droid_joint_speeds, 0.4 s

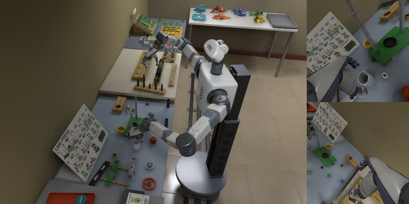R joints 101 81 -68 122 92 -92 43, 430 -338 1161, -12 9 -99, 99 0 -12, 69, tips 15 5 124, 23 88 125, 7 89 125, -10 40 66, -21 39 59. L joints 74 44 -95 103 47 -50 50, 574 126 851, -1 -1 -100, -91 41 0, 73, tips 15 -3 125, 24 -91 125, 6 -90 125, -10 -40 66, -21 -39 59. Torso joints 696. Base. Camera 594 1298 2088, -9 -78 -62, -99 10 2

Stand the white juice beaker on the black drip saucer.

[-0.22, 0.86, -0.16, 0.21, 0.16, 0.70, -1.16, 0.28, 0.000, 0.000, 0.000, 0.000, 0.000, 0.000, 0.000, 0.000, 0.000, 0.000, 0.000, 0.000, 0.000, 0.000, 0.000, 0.00, 0.00, 0.00, -0.01, 0.00, 0.01, -0.01, 0.24, 0.000, 0.000, 0.000, 0.000, 0.000, 0.000, 0.000, 0.000, 0.000, 0.000, 0.000, 0.000, 0.000, 0.000, 0.000, 0.000, 0.000, 0.000, 0.000]
